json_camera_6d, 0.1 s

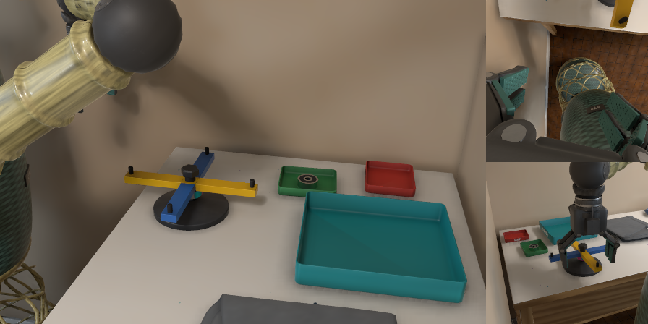R -340 -134 1238, -1 90 44, -39 40 -83, 112. Base. Camera 614, 1 -90 -44
{"arm": {"position": [-0.340, -0.134, 1.238], "rotation": [0.922, 0.180, -0.342, -0.386, 0.404, -0.829], "gripper": 0.112}, "base": [0.000, 0.000, 0.000]}

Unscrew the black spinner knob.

{"arm": {"position": [-0.334, -0.132, 1.235], "rotation": [0.812, 0.267, -0.520, -0.584, 0.354, -0.730], "gripper": 0.112}, "base": [0.000, 0.000, 0.000]}
